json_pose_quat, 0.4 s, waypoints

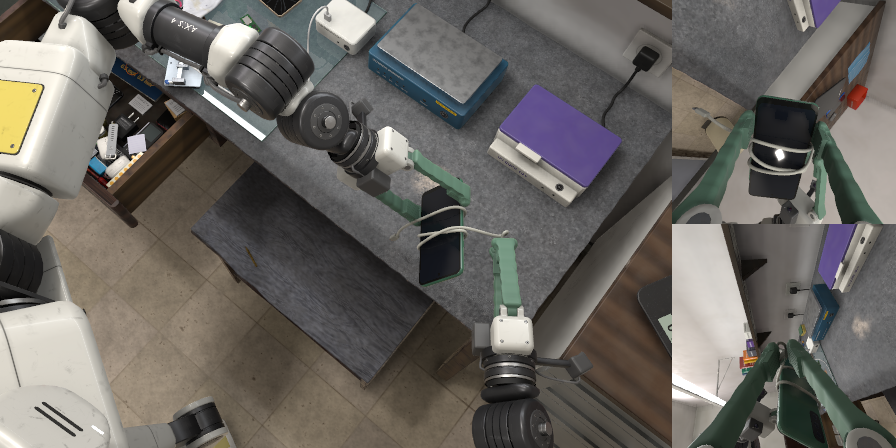R 715 73 568, 48 85 -19, -2 -20 -98, 9. L 672 183 544, 57 -48 -67, 66 -22 72, 75. Camera 406 -79 1416, 12 32 -94, 91 -41 -2
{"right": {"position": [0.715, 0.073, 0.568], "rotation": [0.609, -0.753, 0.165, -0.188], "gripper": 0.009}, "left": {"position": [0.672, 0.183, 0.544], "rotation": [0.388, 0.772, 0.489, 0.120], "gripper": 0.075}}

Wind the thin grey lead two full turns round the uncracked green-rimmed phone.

{"right": {"position": [0.711, 0.072, 0.558], "rotation": [0.609, -0.751, 0.188, -0.174], "gripper": 0.000}, "left": {"position": [0.674, 0.182, 0.556], "rotation": [0.355, 0.785, 0.497, 0.101], "gripper": 0.066}}
